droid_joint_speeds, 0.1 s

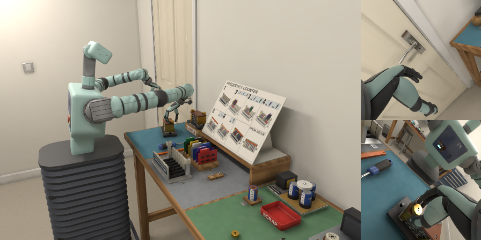R joints 102 13 -84 34 -105 140 -1, 514 7 94, 0 0 -100, -99 13 0, 31, tips 13 18 104, 18 61 105, 3 61 105. L joints 47 82 -23 97 95 -81 49, 562 416 147, 0 0 -100, -100 0 0, 66, tips 13 0 104, 18 -78 105, 3 -79 106. Torso joints 212. Base. Camera -76 -1472 658, 38 86 -33, 91 -41 -2

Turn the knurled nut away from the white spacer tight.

[-0.01, -0.01, 0.00, 0.00, 0.00, -0.01, 0.01, 0.62, 0.000, 0.000, 0.000, 0.000, 0.000, 0.000, 0.000, 0.000, 0.000, 0.00, 0.00, 0.00, 0.00, 0.00, 0.00, 0.00, 0.18, 0.000, 0.000, 0.000, 0.000, 0.000, 0.000, 0.000, 0.000, 0.000, 0.000, 0.000, 0.000, 0.00]
